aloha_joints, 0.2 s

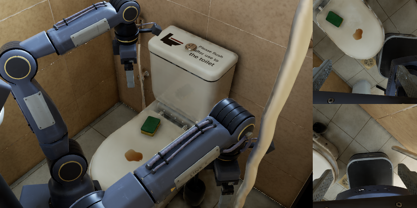R joints -45 40 -16 50 -7 102 32, 475 18 964, 0 0 -100, 0 -100 0, 110. L joints 21 -12 3 82 -19 103 -24, 273 413 994, 0 0 -100, 0 -100 0, 110. Torso joints 278. Camera 306 -383 1662, 4 69 -72, 100 -7 -2
[0.370, -0.215, 0.052, 1.435, -0.329, 1.795, -0.412, 1.00, -0.794, 0.703, -0.275, 0.874, -0.120, 1.772, 0.551, 1.00, 0.278]

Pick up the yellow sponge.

[0.370, -0.213, 0.053, 1.434, -0.329, 1.796, -0.412, 1.00, -0.793, 0.705, -0.276, 0.870, -0.120, 1.776, 0.550, 1.00, 0.278]
